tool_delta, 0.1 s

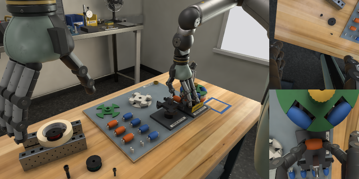R 188 401 668, 3 100 -4, 64 -5 -77, 33, tips 0 -25 144, 23 83 143, 0 26 147, -23 78 145. L -134 175 262, 0 100 0, 58 0 81, 126, tips 0 76 145, 23 -74 147, 0 -74 147, -23 -74 147. Base. Camera 513, 0 49 87, 100 0 0

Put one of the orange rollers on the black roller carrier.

R500500504500500500485t500523492i500505496m500459478r500501499 L500500500 B500500500
